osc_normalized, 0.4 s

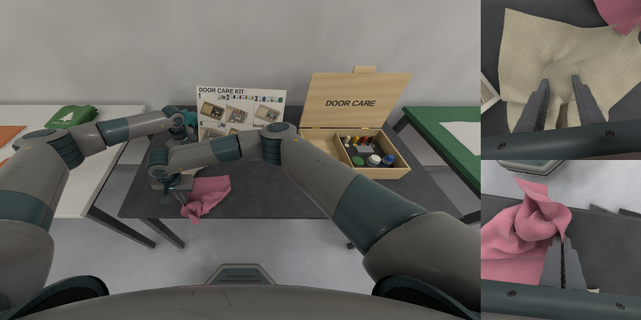R 426 227 32, 1 0 -100, 0 100 0, 2. L 651 255 14, -1 -1 -100, -91 42 1, 36. Base. Head 0 52. Camera 127 1 682, 62 0 -79, 0 -100 0

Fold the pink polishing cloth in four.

[-0.027, -0.001, 0.005, 0.000, 0.000, 0.000, 1.00, 0.000, 0.000, 0.000, 0.000, 0.000, 0.000, 0.44, 0.000, 0.000, 0.000, 0.000, 0.000]
